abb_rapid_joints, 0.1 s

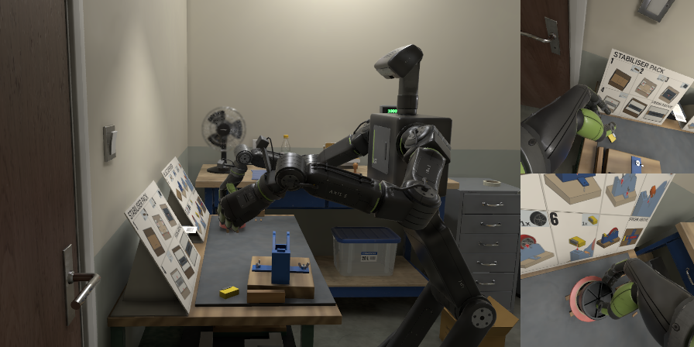R joints 49 37 -33 73 30 -94 63, 578 -376 97, -14 20 -97, 60 -76 -24, 36, tips 15 20 124, 24 72 125, 6 71 125, -10 43 56, -22 42 51. L joints 48 59 -28 76 92 -63 40, 588 369 254, 11 -78 -61, -93 -30 23, 8, tips 15 -30 124, 15 -63 125, 7 -44 74, -10 -40 66, -21 -39 59. Torso joints 474. Base. Camera 613 1512 556, -8 -98 -17, -100 8 2
T_ROB_R: MoveAbsJ [48.8,37.3,-33.1,73.5,29.5,-93.6,63.3], vmax, fine, tool0;
T_ROB_R: g_MoveTo 36.4;
T_ROB_R: Set_thumb [15.3,20.2,124.4];
T_ROB_R: Set_index [24.1,71.8,125.3];
T_ROB_R: Set_middle [6.4,71.4,125.0];
T_ROB_R: Set_ring [-9.9,42.7,55.9];
T_ROB_R: Set_little [-21.9,41.8,50.9];
T_ROB_L: MoveAbsJ [48.0,59.3,-28.2,76.0,92.2,-63.4,40.3], vmax, fine, tool0;
T_ROB_L: g_MoveTo 7.7;
T_ROB_L: Set_thumb [14.5,-30.4,124.2];
T_ROB_L: Set_index [15.4,-62.6,125.5];
T_ROB_L: Set_middle [6.5,-43.6,73.8];
T_ROB_L: Set_ring [-9.6,-39.9,66.2];
T_ROB_L: Set_little [-21.4,-39.2,59.5];
Set_torso [474.1];
Set_base [0.0,0.0,0.0];

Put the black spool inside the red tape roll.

T_ROB_R: MoveAbsJ [48.1,37.3,-33.3,73.7,28.8,-92.8,63.7], vmax, fine, tool0;
T_ROB_R: g_MoveTo 21.6;
T_ROB_R: Set_thumb [16.0,31.0,122.6];
T_ROB_R: Set_index [23.6,65.5,124.2];
T_ROB_R: Set_middle [6.3,66.3,124.1];
T_ROB_R: Set_ring [-10.0,43.0,55.7];
T_ROB_R: Set_little [-21.5,41.9,51.0];
T_ROB_L: Set_thumb [14.6,-30.2,124.2];
T_ROB_L: Set_index [15.3,-62.6,125.5];
T_ROB_L: Set_middle [6.5,-43.6,74.0];
T_ROB_L: Set_ring [-9.6,-39.9,66.3];
T_ROB_L: Set_little [-21.6,-39.1,59.0];
